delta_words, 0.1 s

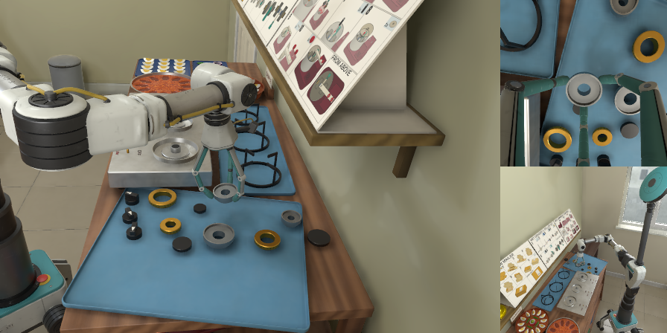R -16 595 835, 13 99 5, -26 8 -96, 57, tips 0 -34 199, 30 18 199, -30 18 199. Base. Camera 665, 4 53 85, 100 -8 0

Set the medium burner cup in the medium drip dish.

R left 1 up 8 away 4 tipaway 0 close 15t500515497i479488494m521487494 B500500500
